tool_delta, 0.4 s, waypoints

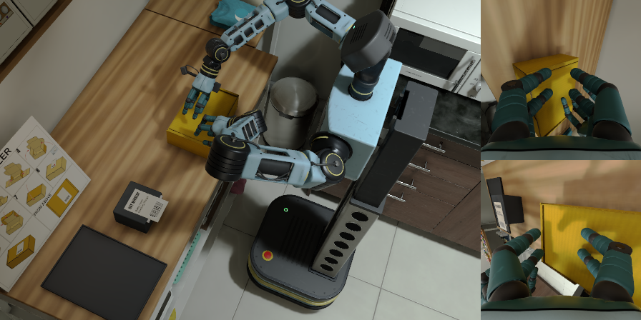R -46 1404 1043, -33 78 -53, 22 61 76, 57, tips 18 -37 131, 19 37 131, -19 36 131, -19 -37 131. L -5 1380 934, -65 71 28, -65 -71 27, 27, tips 19 21 131, 19 -21 131, -19 -21 131, -19 21 131. Base. Camera 1520, 7 85 52, 100 -8 0

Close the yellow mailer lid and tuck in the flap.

R499502503500500500501t500500500i500500500m500507500r500499500 L515506506499500500499t500500500i500500500m500500500r500500500 B500500500
